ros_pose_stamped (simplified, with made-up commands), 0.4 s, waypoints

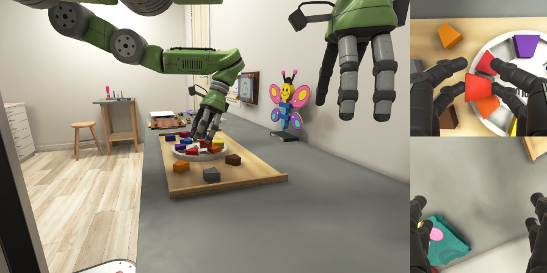R 524 -409 218, 0 0 -100, 66 75 0, 126, tips 18 -74 147, 18 74 147, -18 74 147, -18 -74 147. L 442 -30 81, -46 -5 -89, 15 98 -14, 28, tips 18 22 146, 18 -22 147, -18 -24 147, -18 24 147. Base. Camera 195 -614 258, 40 88 -27, 91 -42 -2
right_pose: {position: {x: 0.5240, y: -0.4088, z: 0.2176}, orientation: {x: -0.353, y: -0.936, z: 0.000, w: 0.001}}
right_gripper: {position: 0.1261}
right_thumb: {thumb_x: 0.0184, thumb_y: -0.0739, thumb_z: 0.1467}
right_index: {index_x: 0.0184, index_y: 0.0737, index_z: 0.1467}
right_middle: {middle_x: -0.0184, middle_y: 0.0737, middle_z: 0.1467}
right_ring: {ring_x: -0.0184, ring_y: -0.0737, ring_z: 0.1467}
left_pose: {position: {x: 0.4415, y: -0.0299, z: 0.0814}, orientation: {x: -0.089, y: -0.968, z: 0.050, w: 0.231}}
left_gripper: {position: 0.0276}
left_thumb: {thumb_x: 0.0184, thumb_y: 0.0216, thumb_z: 0.1461}
left_index: {index_x: 0.0184, index_y: -0.0219, index_z: 0.1466}
left_middle: {middle_x: -0.0184, middle_y: -0.0238, middle_z: 0.1470}
left_ring: {ring_x: -0.0184, ring_y: 0.0241, ring_z: 0.1469}
base: {forward: 0.0000, left: 0.0000, turn_left: 0.000}

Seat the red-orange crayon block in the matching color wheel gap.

right_pose: {position: {x: 0.5239, y: -0.4084, z: 0.2178}, orientation: {x: -0.353, y: -0.936, z: 0.000, w: 0.001}}
right_middle: {middle_x: -0.0184, middle_y: 0.0736, middle_z: 0.1467}
right_ring: {ring_x: -0.0184, ring_y: -0.0736, ring_z: 0.1467}
left_pose: {position: {x: 0.4405, y: -0.0304, z: 0.0798}, orientation: {x: -0.102, y: -0.967, z: 0.048, w: 0.230}}
left_gripper: {position: 0.0281}
left_thumb: {thumb_x: 0.0184, thumb_y: 0.0218, thumb_z: 0.1461}
left_index: {index_x: 0.0184, index_y: -0.0223, index_z: 0.1460}
left_middle: {middle_x: -0.0184, middle_y: -0.0088, middle_z: 0.1420}
left_ring: {ring_x: -0.0184, ring_y: 0.0080, ring_z: 0.1419}
base: {forward: -0.0001, left: 0.0001, turn_left: 0.000}
